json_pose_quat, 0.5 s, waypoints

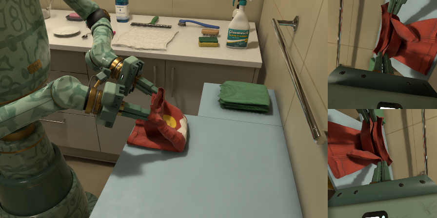R 493 -67 114, 89 27 -35, 37 1 93, 2. L 491 52 113, 90 -25 -35, -37 -2 -93, 4. Base. Camera 667 -648 539, -17 81 -56, 98 21 0
{"right": {"position": [0.493, -0.067, 0.114], "rotation": [0.314, 0.523, 0.636, 0.473], "gripper": 0.002}, "left": {"position": [0.491, 0.052, 0.113], "rotation": [0.316, -0.535, 0.624, -0.473], "gripper": 0.004}, "base": [0.000, 0.000, 0.000]}

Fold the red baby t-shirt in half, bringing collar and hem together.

{"right": {"position": [0.473, -0.068, 0.088], "rotation": [0.335, 0.506, 0.624, 0.494], "gripper": 0.000}, "left": {"position": [0.474, 0.051, 0.088], "rotation": [0.340, -0.519, 0.610, -0.493], "gripper": 0.000}}
